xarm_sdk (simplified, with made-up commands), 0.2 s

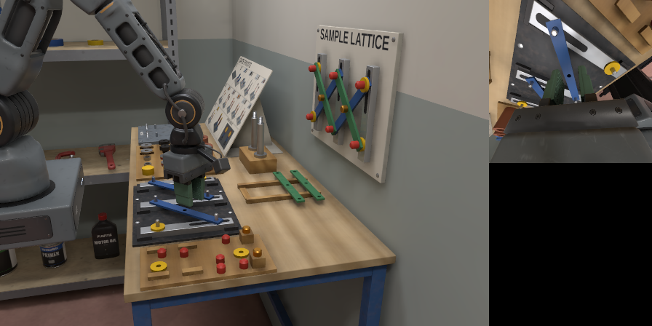R 415 -110 68, 0 0 -100, -76 -65 0, 27. Base. Camera 298 -921 440, 26 90 -34, 96 -28 0
arm.set_servo_cartesian([414.9, -110.3, 67.8, -180.0, -0.1, -49.3])
arm.set_gripper_position(241)
base.move(0.0, 0.0, 0.0)

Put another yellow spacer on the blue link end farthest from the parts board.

arm.set_servo_cartesian([436.0, -157.5, 72.2, -180.0, -0.1, -53.6])
arm.set_gripper_position(332)
